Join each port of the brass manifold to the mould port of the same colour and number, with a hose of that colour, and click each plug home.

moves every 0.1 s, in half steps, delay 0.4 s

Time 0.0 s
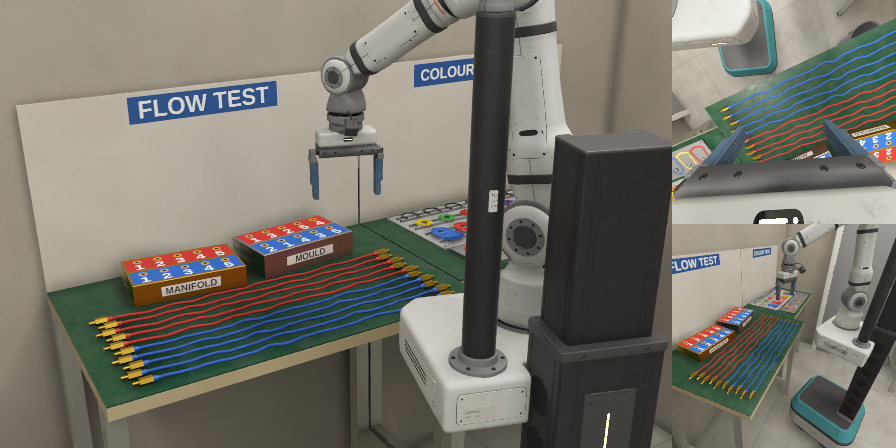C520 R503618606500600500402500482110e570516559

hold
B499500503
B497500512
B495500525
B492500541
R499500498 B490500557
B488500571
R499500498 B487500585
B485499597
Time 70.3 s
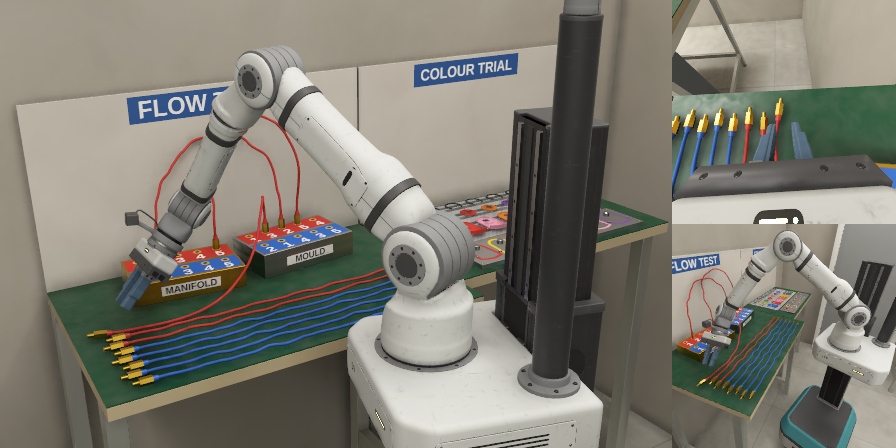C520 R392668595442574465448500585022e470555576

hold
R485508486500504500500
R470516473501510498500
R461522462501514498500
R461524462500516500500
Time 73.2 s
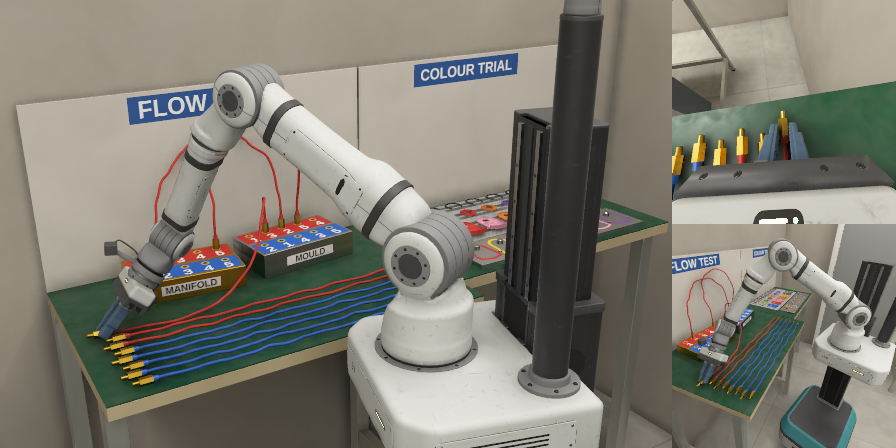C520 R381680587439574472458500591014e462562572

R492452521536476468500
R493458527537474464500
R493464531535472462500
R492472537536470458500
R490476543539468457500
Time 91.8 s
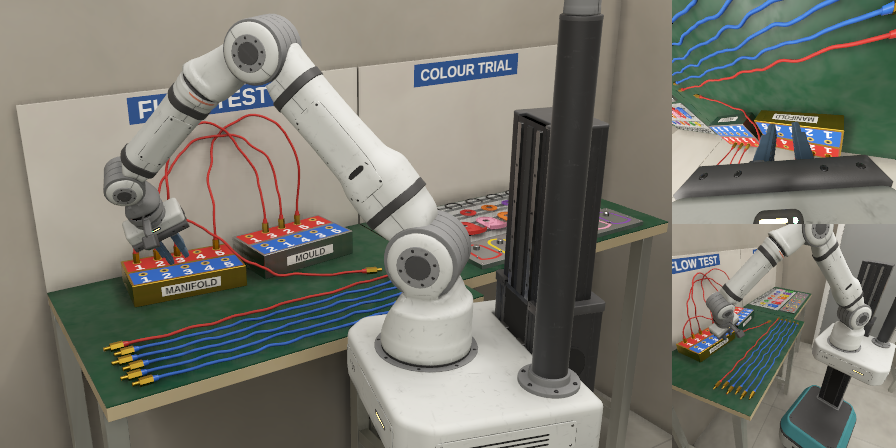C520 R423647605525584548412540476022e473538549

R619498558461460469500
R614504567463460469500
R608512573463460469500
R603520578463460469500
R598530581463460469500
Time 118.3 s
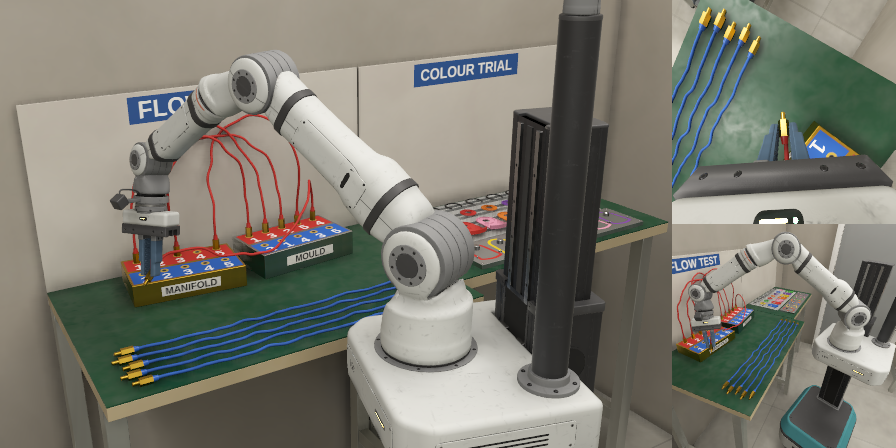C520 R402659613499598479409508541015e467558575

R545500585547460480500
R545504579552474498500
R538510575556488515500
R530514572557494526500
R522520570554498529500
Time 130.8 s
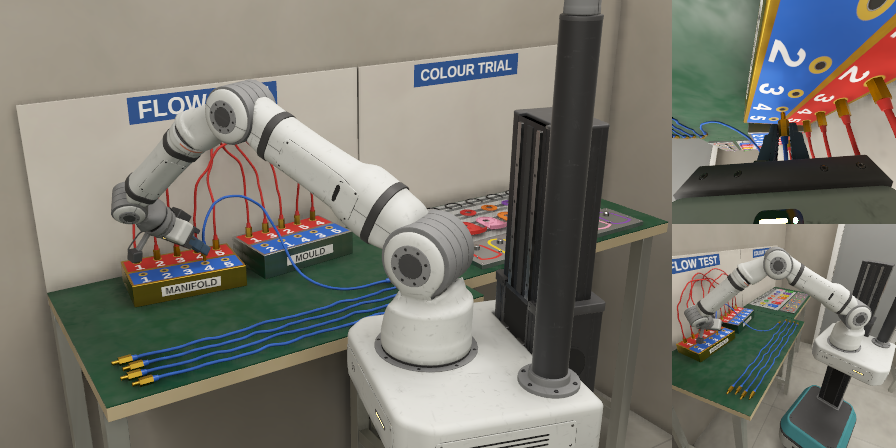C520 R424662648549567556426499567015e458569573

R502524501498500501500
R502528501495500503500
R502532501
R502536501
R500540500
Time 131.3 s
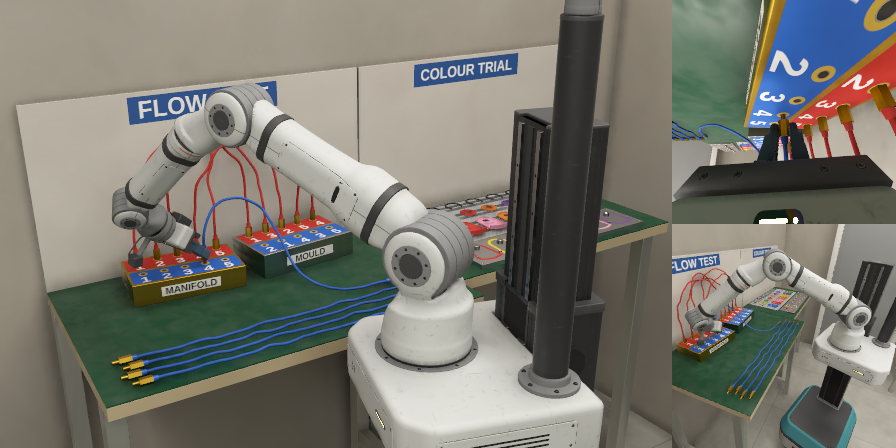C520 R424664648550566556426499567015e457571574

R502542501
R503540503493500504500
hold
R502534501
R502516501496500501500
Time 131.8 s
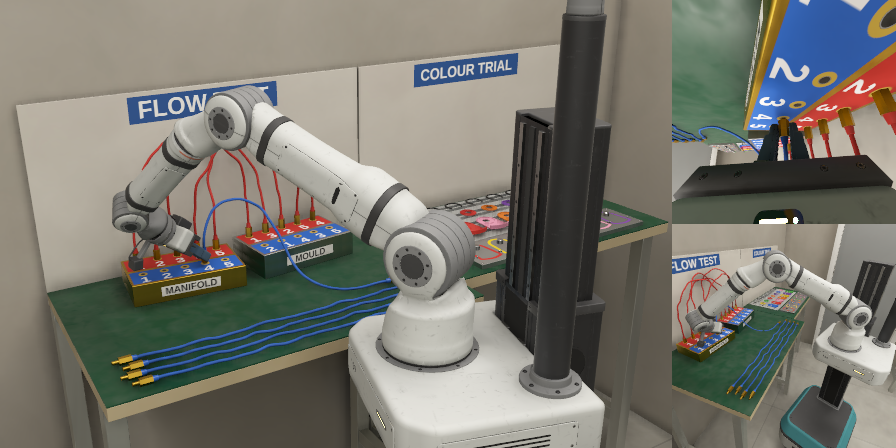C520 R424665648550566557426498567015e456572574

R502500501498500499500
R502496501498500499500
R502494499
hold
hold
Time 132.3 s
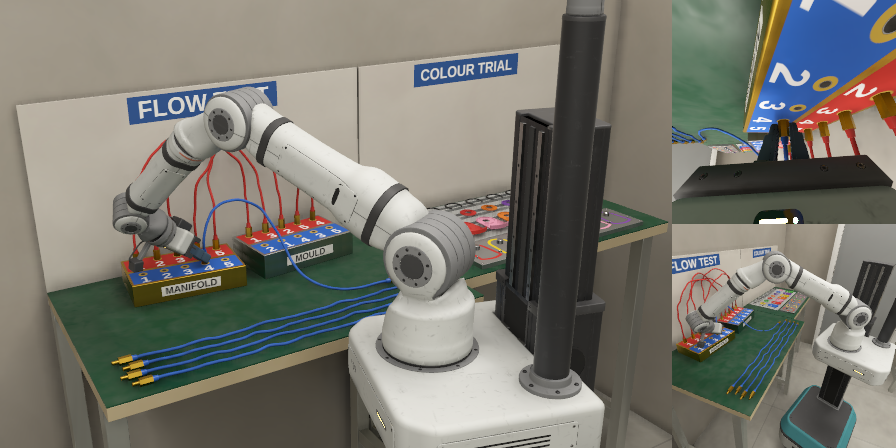C520 R424666648549566557426498567015e456572574

R501494498500500500510
R501494498501500498507
hold
hold
hold
hold
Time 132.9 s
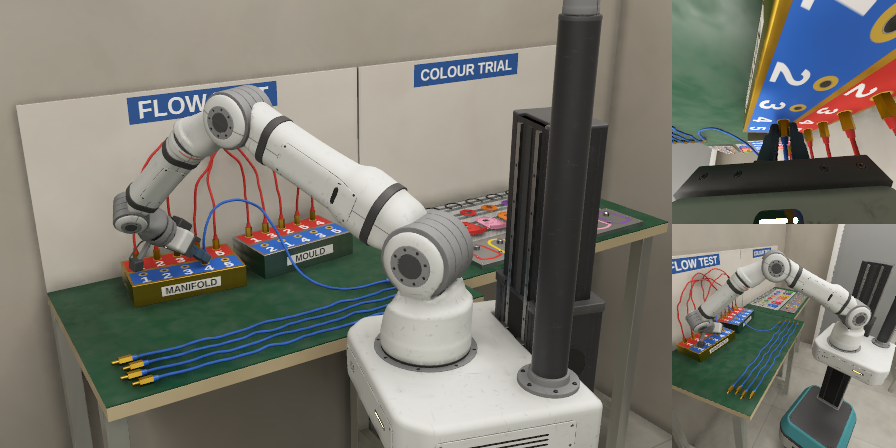C520 R424666648549567556426499567015e457571574

hold
hold
R489498487
R470490467
R454480442498498499500
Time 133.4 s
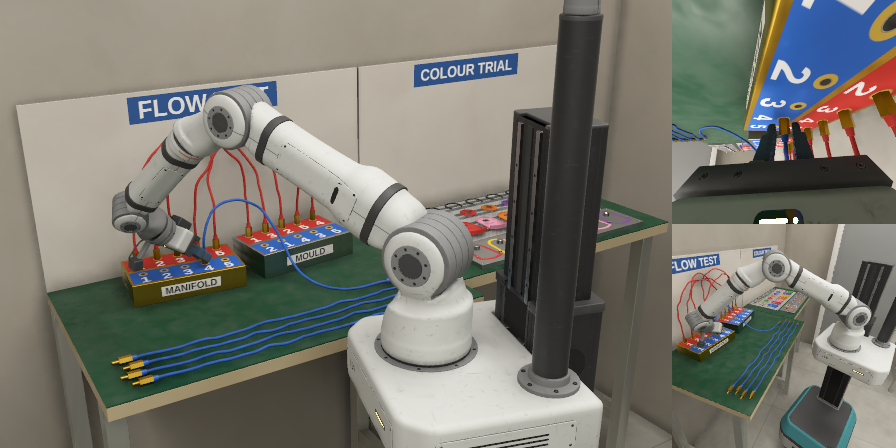C520 R424665648550566556426499567022e457571574

R447472419494494498500
R471464409486484492500
R515458409472470482500
R555458420463458475500
R576462434458452472500
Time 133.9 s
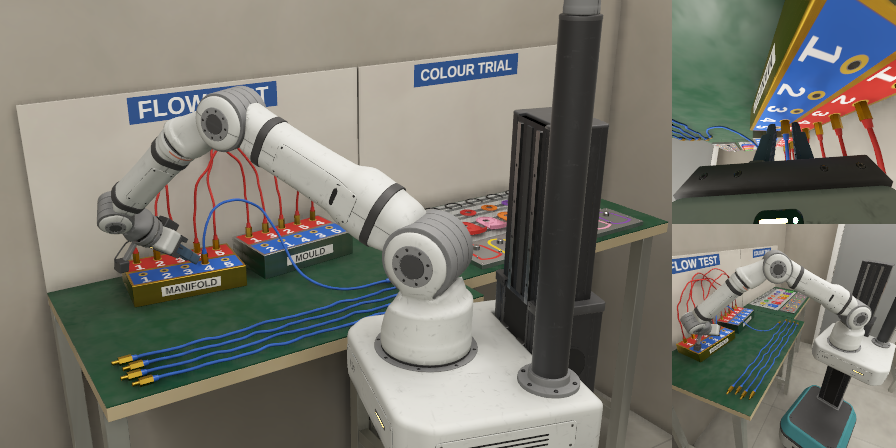C520 R417662639549566556425500566022e454571570

R583466446456452471500
R587468453456452471500
R594470461456452471500
R596472468456450471500
R597474479456450471500
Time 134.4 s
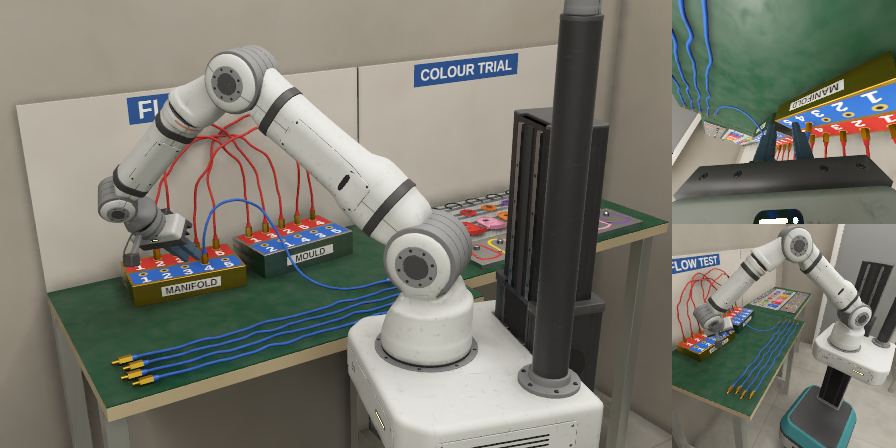C520 R426653618545573552411530534022e461553558

R601478488456452471500
R601484501456452471500
R600488513456452471500
R597494525457450469500
R595500532457450469500
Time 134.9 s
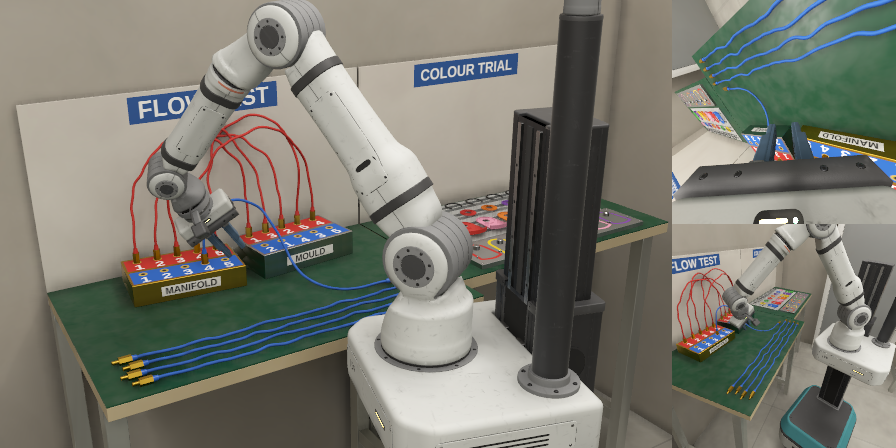C520 R450645610543580541419555477022e480535553

R591508539458450472500
R588514543458450472500
R586522542456450471500
R583528544457450469500
R581536545458450472500
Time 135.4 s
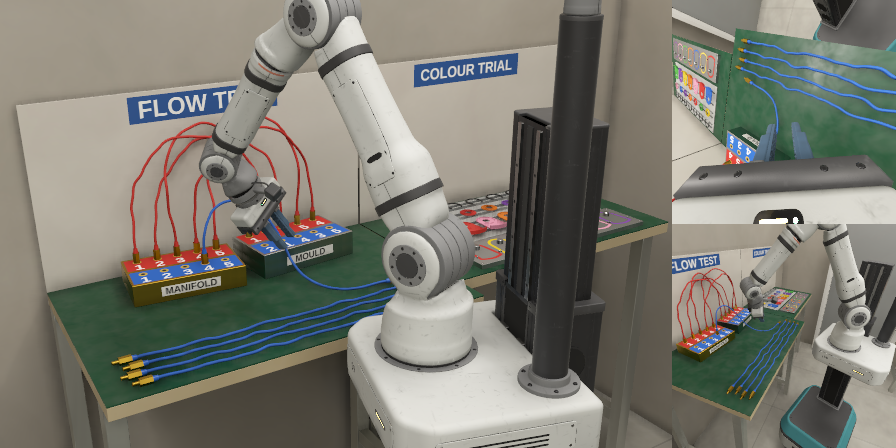C520 R476644615549582529456552427022e493528556

R579542546458450472500
R579548546462454473500
R580556547470464479500
R572554540481476486500
R556544532491488493500
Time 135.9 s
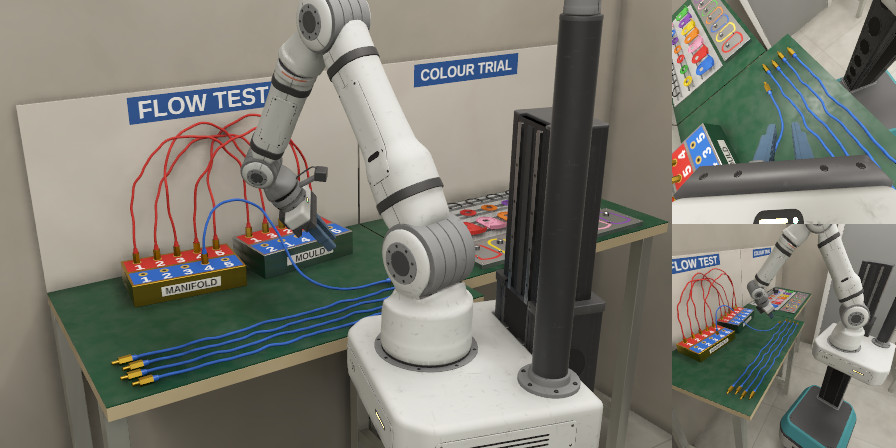C520 R498651626558579520505522403022e498531567

R532528519
R514512508
hold
hold
hold
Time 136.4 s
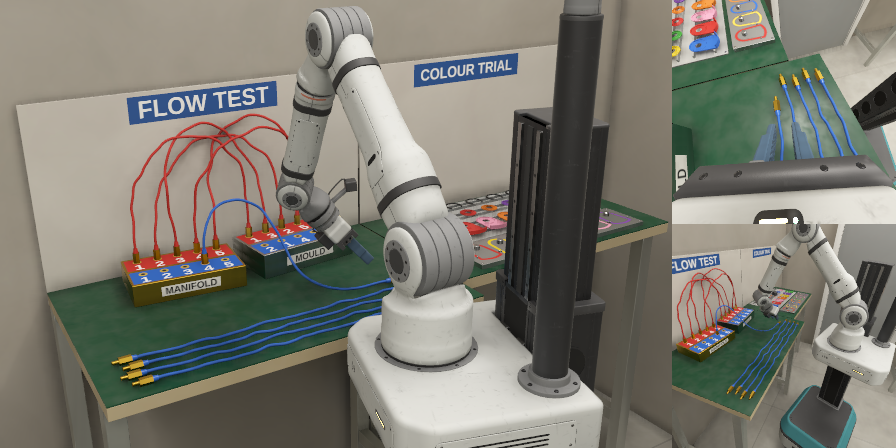C520 R516664636564574519529500404022e500540583

R512510509500498500500
R528520518500496500500
R539528523500494500500
R542528522500492500500
R540530521500492500500
R538530521500492500500
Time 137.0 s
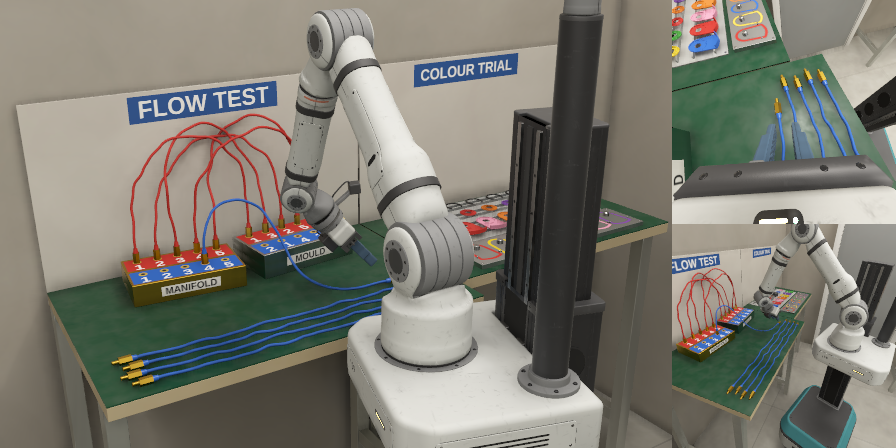C520 R517665637564574520530500405022e500541585

R527534516
R512536508
R503532503
R500524500
R500514500
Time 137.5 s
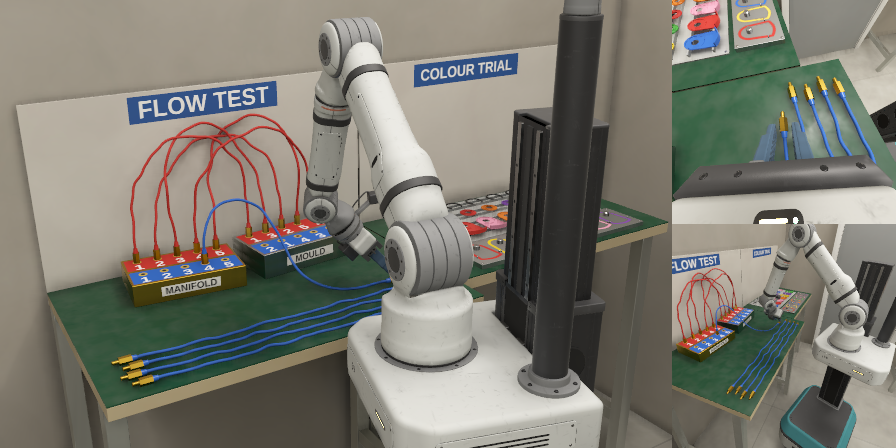C520 R528673643563574524536500407022e505546592

hold
hold
R500502500500498500479
hold
hold
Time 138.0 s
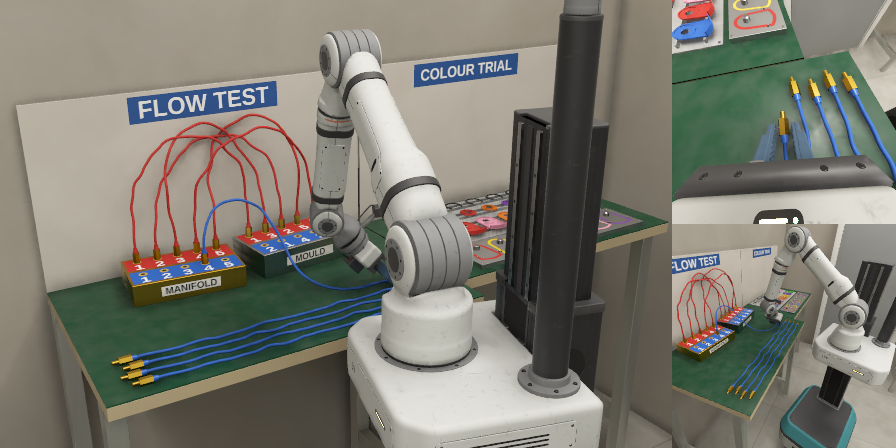C520 R529680644562574524536500407021e505551597

hold
hold
hold
hold
hold
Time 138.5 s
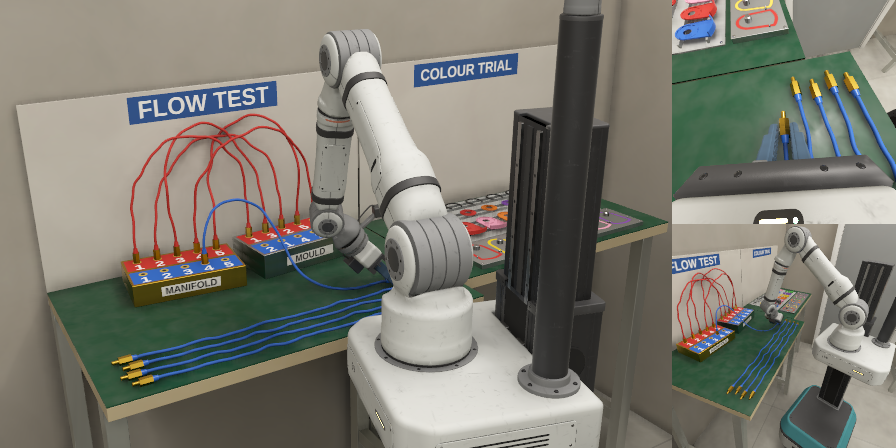C520 R529680644562574525537500407014e504551597

R499490502499502502500
R496468507499502504500
R493448517497506518500
R492442523494512538500
R490442528490516553500
R489448534484520558500
R487456540482522559500
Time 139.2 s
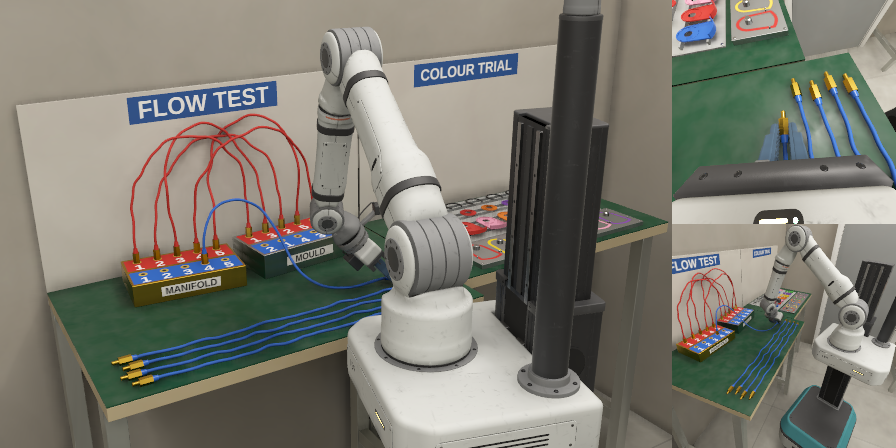C520 R529677645562575525537500407013e505549595

R486466544480522559500
R483472545480524559500
R481476547480526557500
R479478548482528557500
R477480546482528557500
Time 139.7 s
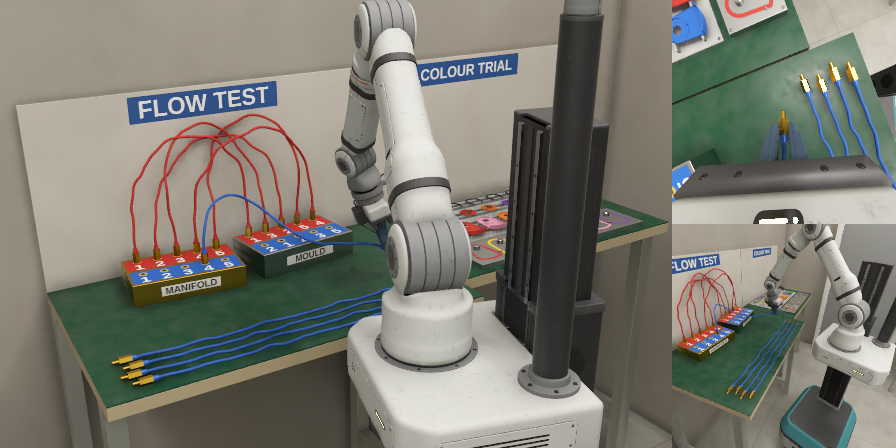C520 R527664652526596508521503402013e521538588

R476480541481530555500
R474482541481534553500
R459482543480532544500
R437482547476526529500
R409486544474518512500
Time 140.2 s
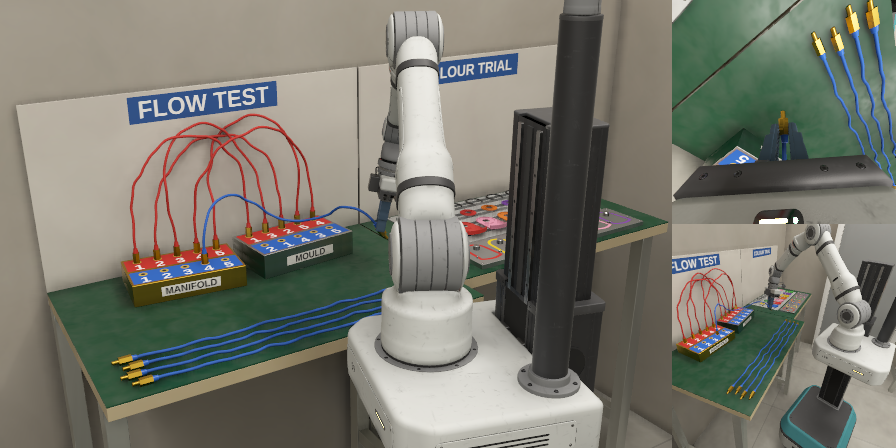C520 R522657664475597492498491400013e534545596

R390494530476508498500
R388498515496502501500
R398504507525500515500
R412508503546502527500
R420512503556502532500
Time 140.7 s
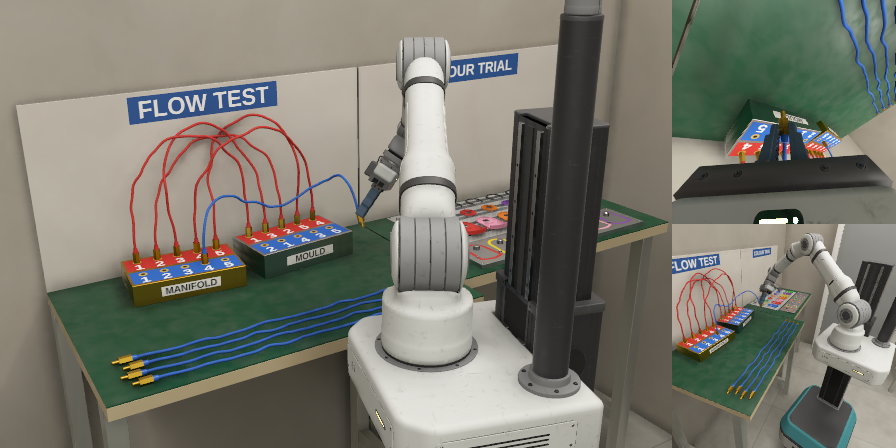C520 R509653676444581484480468407013e536557606

R430518506549502526500
R445520506533500515500
R464516505517500507500
R483510502
hold
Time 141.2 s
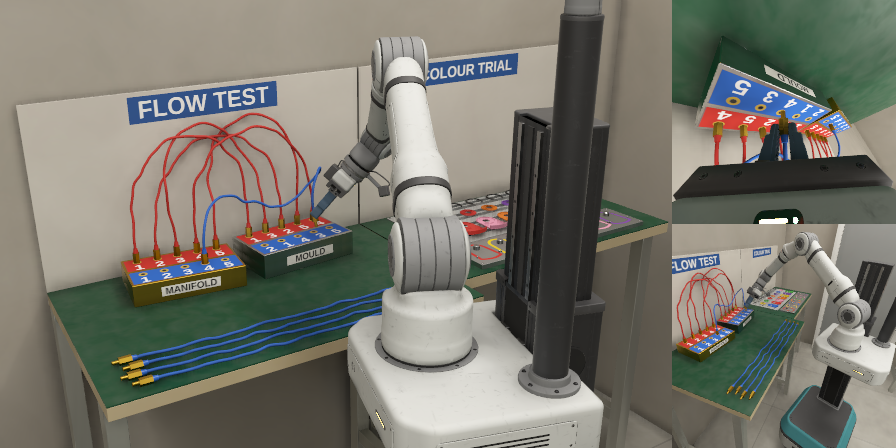C520 R483654679432574502483486403013e527555605

hold
R500498500
hold
hold
R500498500
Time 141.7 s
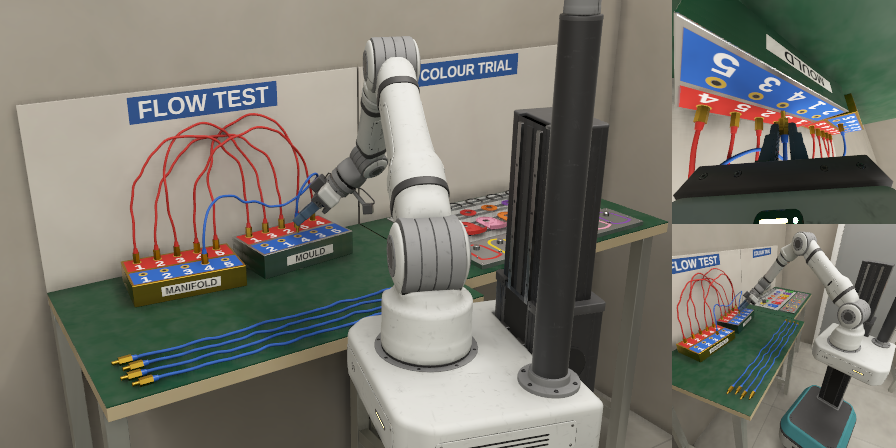C520 R474657680427567513483500401013e523555605

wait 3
R500508500501500504500
R500516500502500507500
R500516500
R500512500
R500512500
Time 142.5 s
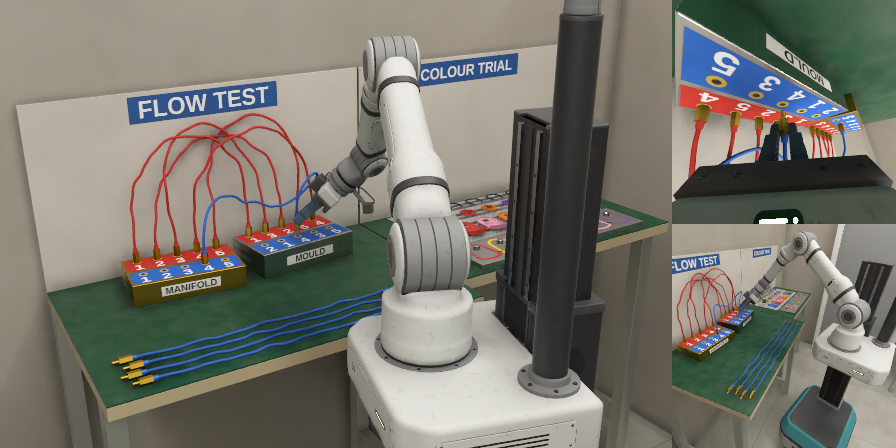C520 R474657680427567513483500401013e523555604

R500514500
R500518500499500498500
R498522499499500496500
R498528499
R498532499499500496500
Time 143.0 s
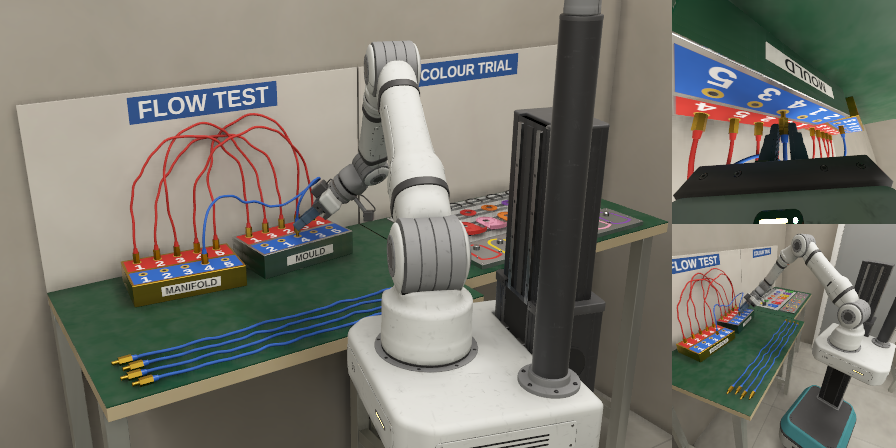C520 R474660680425565514483501401013e524558606

R498536499498500493500
R498540499
R498542501
R496542501
hold
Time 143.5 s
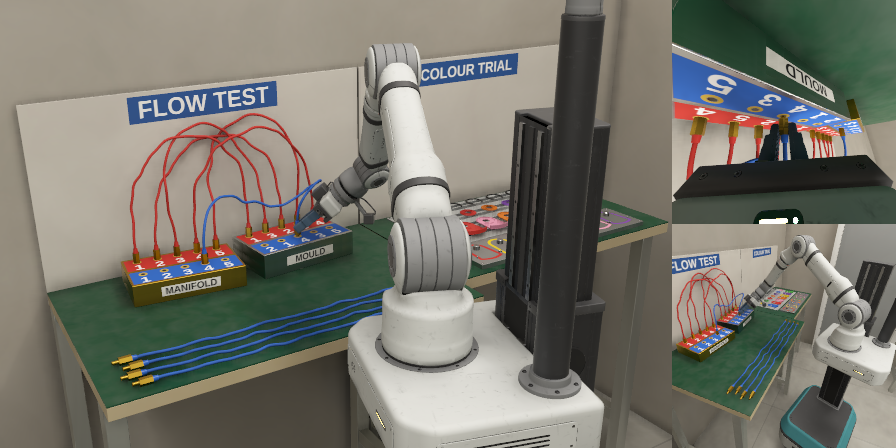C520 R474662680425564514483501401013e524559607

R498534501
R498518499497502495500
R500500500499502498500
R500496500
R500494500500500500500
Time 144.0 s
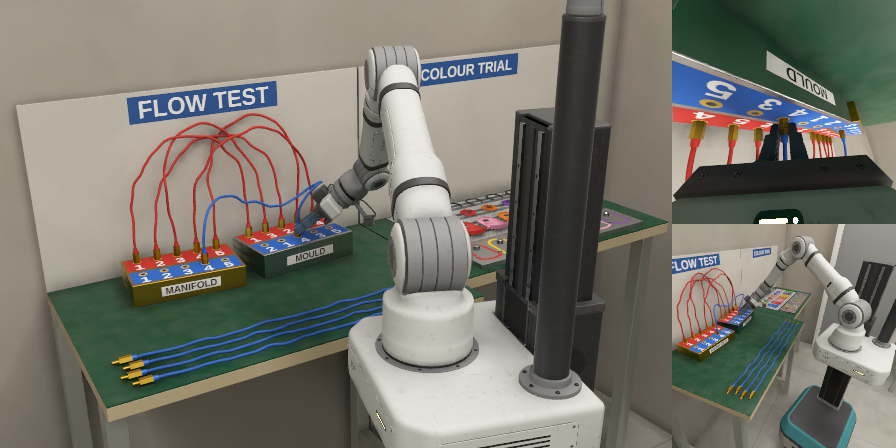C520 R474663680425564514483501401013e524560608

hold
hold
R500494500500500500510
R500494500500500500508
hold
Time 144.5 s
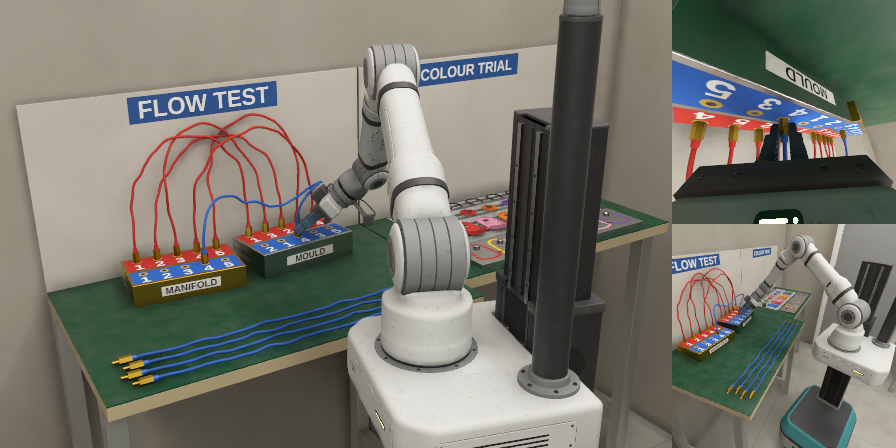C520 R474663680425565514483501402013e524559607

hold
hold
R502502499
R507500498
R526494495
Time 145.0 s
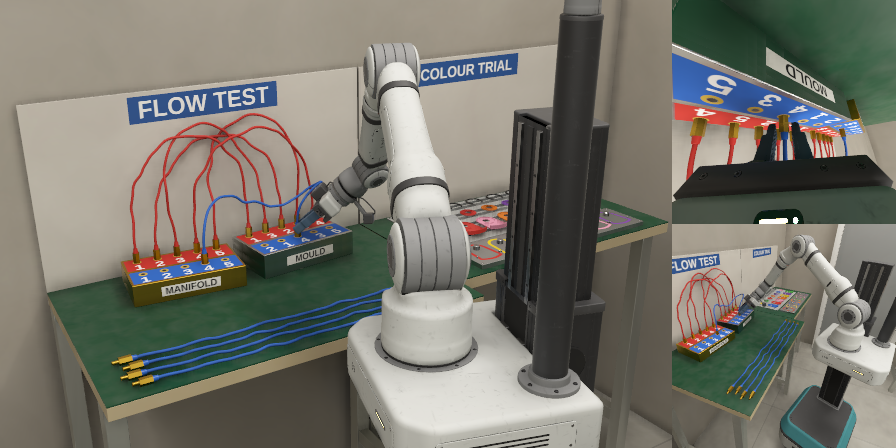C520 R474662680425565514483501402021e524559607

R552488491
R580482487502498494500
R595480480503494482500
R590484475506488464500
R579492468508482448500
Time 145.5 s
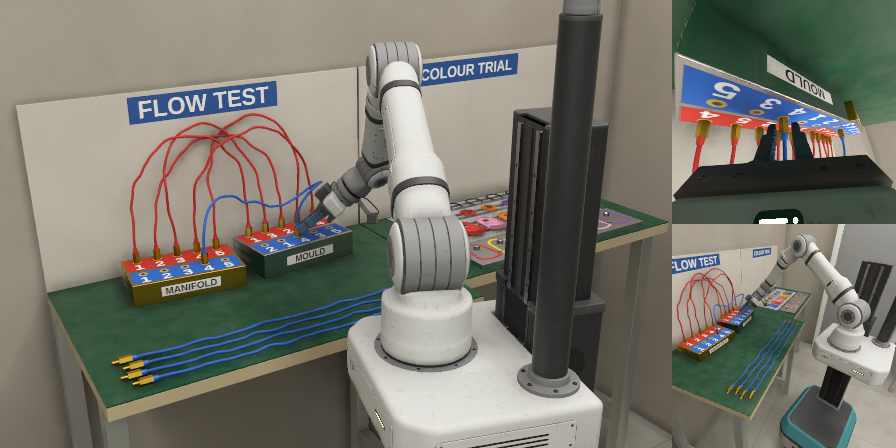C520 R478661679425565514483501402021e525558607

R568500465509480438500
R562506461510480434500
R557510458512478435500
R556512455511478437500
R554512455511480439500
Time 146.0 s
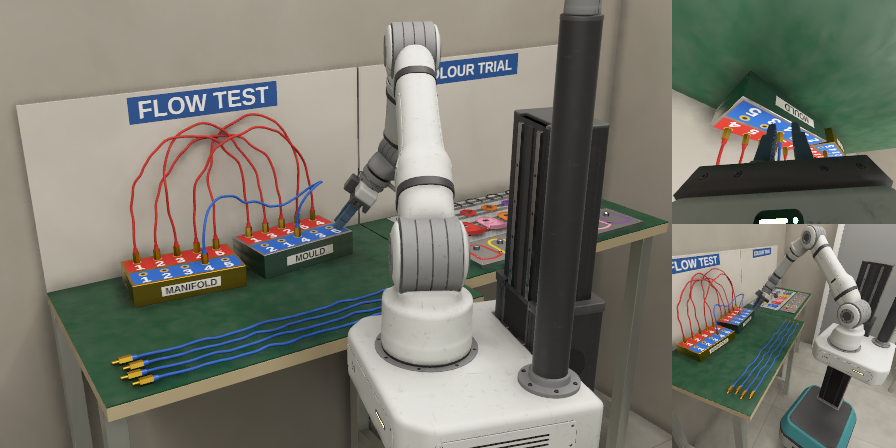C520 R500658672445583511494509401021e532548599

R550512456511480439500
R547514457510480441500
R545512458510480441500
R547514457510482441500
R547514457510482441500
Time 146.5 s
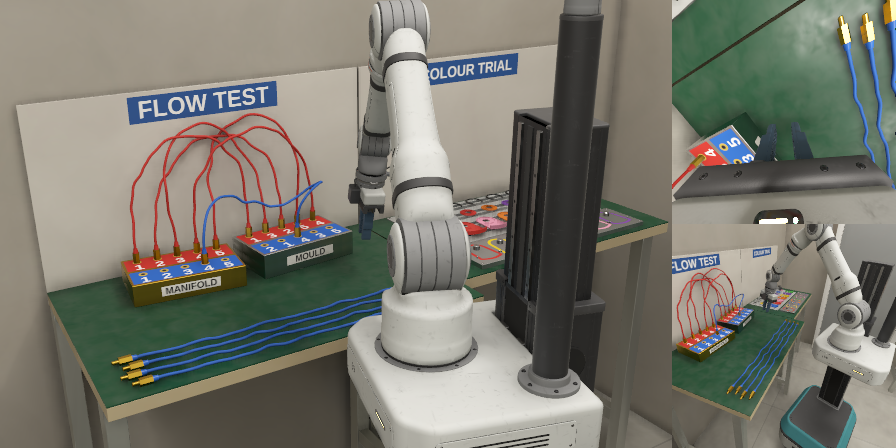C520 R515661661495599514518514403021e526538589

R550514454510482442500
R555516451508482446500
R550516454506486462500
R542514462505492481500
R530508475502498494500
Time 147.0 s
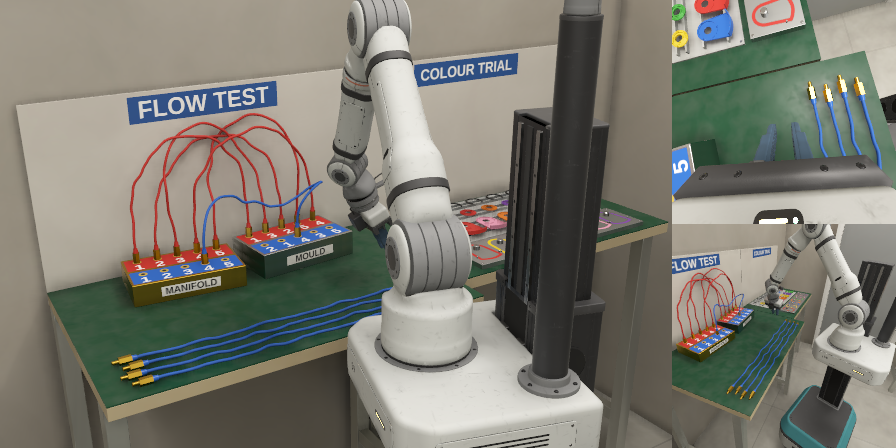C520 R528664650542587525540506409021e517537585

R514504487
hold
hold
hold
hold
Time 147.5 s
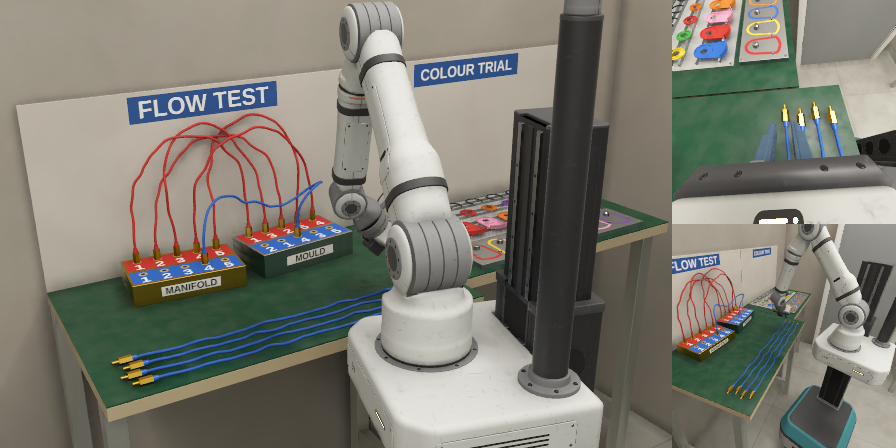C520 R538667640558574533548500413021e513539587

R500500500
R502502501
hold
R500500500
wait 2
R514510508
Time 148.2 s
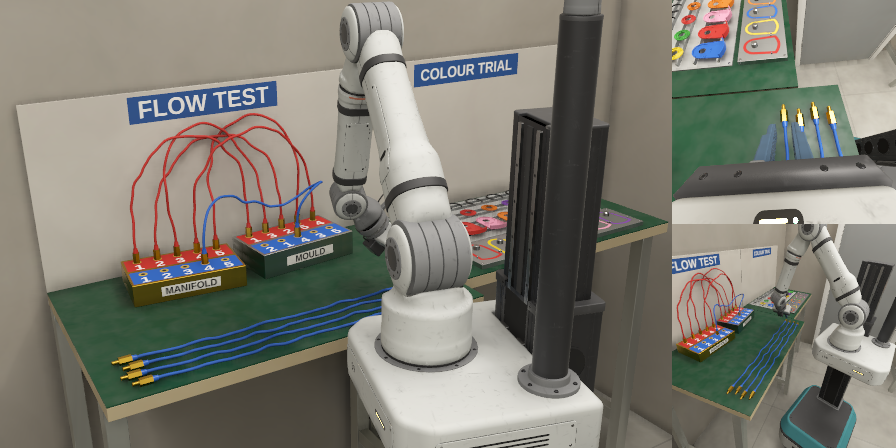C520 R539668640558575532548500412021e514539587

R527520516
R536528520
R534530520
R523534513
R513536506
R504530501
R500524500
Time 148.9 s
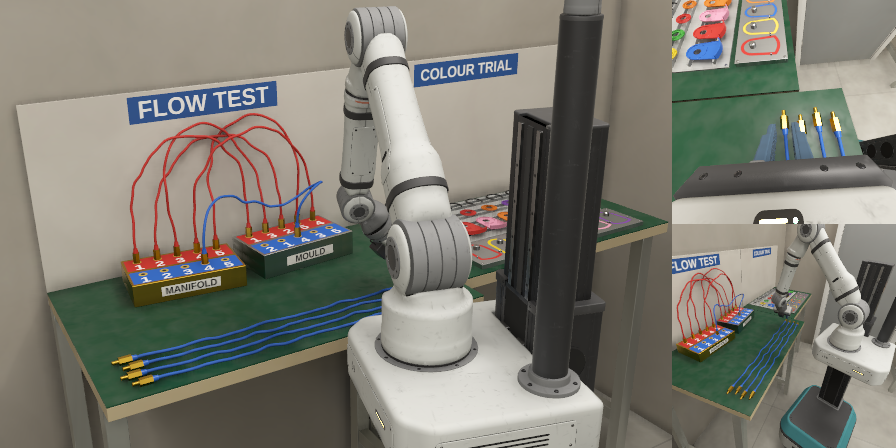C520 R543671643558575532548500412021e516542591

hold
R500504500
hold
R500500500
R500500500501500498479
